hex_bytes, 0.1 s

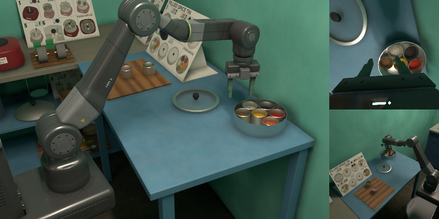R 251 637 1149, 0 100 0, 100 0 5, 64. Base. Camera 743, -2 52 86, 100 4 0

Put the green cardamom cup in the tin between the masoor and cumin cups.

8E173F8047FC7FD8316AD800800800
